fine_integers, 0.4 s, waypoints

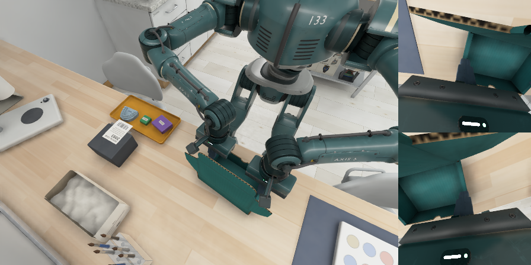R 475 -64 73, 6 -6 -100, -14 -99 5, 0. L 507 117 73, 8 4 -100, -14 -99 -5, 0. Base. Camera 730 66 646, -45 -31 -83, -50 86 -5
47463,-6412,7290,30776,-2159,1014,0,50674,11719,7310,-30833,2229,-1147,0,0,0,0

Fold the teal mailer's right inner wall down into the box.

48034,-8404,7123,30897,-797,1057,39,49464,10175,7031,-30870,813,-1114,0,-73,15,0
